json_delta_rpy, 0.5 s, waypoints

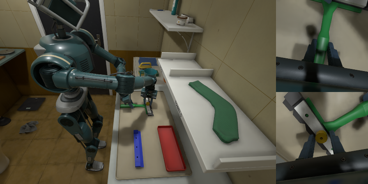R 525 -47 37, 1 0 -100, -95 31 -1, 37. L 404 -54 23, 41 2 -91, 3 -100 -1, 26. Base. Camera 368 -728 704, 9 77 -63, 100 -7 5

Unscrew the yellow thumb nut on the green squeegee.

{"right": {"position": {"x": -0.1, "y": -0.1, "z": 0.0}, "rotation": {"roll": -0.1, "pitch": 0.3, "yaw": 3.1}, "grip": 0.00}, "left": {"position": {"x": -0.1, "y": 0.0, "z": 0.0}, "rotation": {"roll": 0.1, "pitch": 0.0, "yaw": 0.1}, "grip": 0.00}}
